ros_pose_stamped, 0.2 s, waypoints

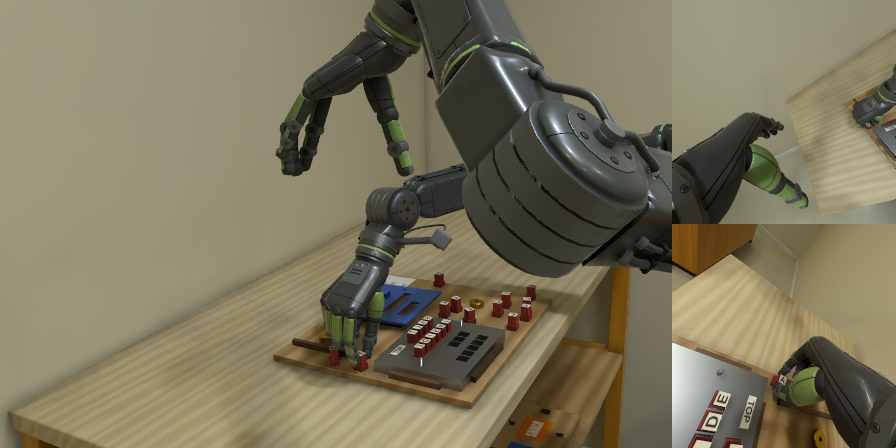R 528 53 40, 0 0 -100, 31 95 0, 2, tips 15 34 125, 16 60 126, 7 43 74, -10 40 66, -21 39 59. L 442 254 369, 0 0 -100, -100 0 0, 96, tips 15 12 123, 21 -106 124, 4 -106 125, -13 -107 122, -28 -104 102. Base. Camera 147 936 515, 40 -87 -27, -91 -41 -5
right_pose: {position: {x: 0.5280, y: 0.0528, z: 0.0404}, orientation: {x: 0.159, y: 0.987, z: -0.002, w: 0.002}}
right_gripper: {position: 0.0021}
right_thumb: {thumb_x: 0.0149, thumb_y: 0.0344, thumb_z: 0.1250}
right_index: {index_x: 0.0157, index_y: 0.0595, index_z: 0.1258}
right_middle: {middle_x: 0.0066, middle_y: 0.0433, middle_z: 0.0738}
right_ring: {ring_x: -0.0095, ring_y: 0.0400, ring_z: 0.0656}
right_little: {little_x: -0.0212, little_y: 0.0390, little_z: 0.0593}
left_pose: {position: {x: 0.4424, y: 0.2542, z: 0.3691}, orientation: {x: 0.707, y: -0.707, z: -0.001, w: 0.001}}
left_gripper: {position: 0.0960}
left_thumb: {thumb_x: 0.0150, thumb_y: 0.0120, thumb_z: 0.1231}
left_index: {index_x: 0.0211, index_y: -0.1056, index_z: 0.1242}
left_middle: {middle_x: 0.0040, middle_y: -0.1062, middle_z: 0.1253}
left_ring: {ring_x: -0.0126, ring_y: -0.1069, ring_z: 0.1215}
left_little: {little_x: -0.0282, little_y: -0.1044, little_z: 0.1022}
base: {forward: 0.0000, left: 0.0000, turn_left: 0.000}

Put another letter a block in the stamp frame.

right_pose: {position: {x: 0.5281, y: 0.0527, z: 0.0406}, orientation: {x: 0.159, y: 0.987, z: -0.002, w: 0.002}}
right_gripper: {position: 0.0000}
right_thumb: {thumb_x: 0.0158, thumb_y: 0.0459, thumb_z: 0.1210}
right_index: {index_x: 0.0176, index_y: 0.0480, index_z: 0.1218}
right_middle: {middle_x: 0.0066, middle_y: 0.0433, middle_z: 0.0708}
right_ring: {ring_x: -0.0095, ring_y: 0.0400, ring_z: 0.0626}
right_little: {little_x: -0.0207, little_y: 0.0390, little_z: 0.0562}
left_pose: {position: {x: 0.4427, y: 0.2543, z: 0.3690}, orientation: {x: 0.707, y: -0.707, z: -0.001, w: 0.001}}
